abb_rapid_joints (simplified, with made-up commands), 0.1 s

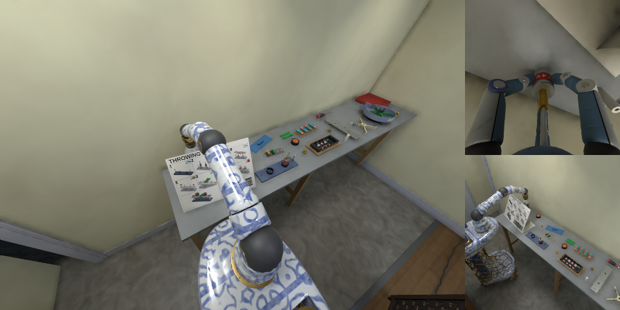R joints 3 67 10 56 -10 58 -83, 677 15 45, 0 0 -100, 2 100 0, 30, tips 0 -22 146, 21 12 146, -20 12 146. Torso joints 580. Base. Camera 10 113 803, 59 -32 -74, -48 -88 0
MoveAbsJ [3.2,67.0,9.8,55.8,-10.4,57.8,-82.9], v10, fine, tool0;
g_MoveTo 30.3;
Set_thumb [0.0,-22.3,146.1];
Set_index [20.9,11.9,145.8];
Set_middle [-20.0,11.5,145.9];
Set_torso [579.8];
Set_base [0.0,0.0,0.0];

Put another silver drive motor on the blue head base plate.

MoveAbsJ [3.3,64.8,10.0,56.8,-10.3,59.0,-82.8], v100, fine, tool0;
g_MoveTo 15.3;
Set_thumb [0.0,-10.5,141.0];
Set_index [5.9,3.1,138.9];
Set_middle [-4.6,2.9,138.3];
Set_base [0.0,-0.1,0.0];
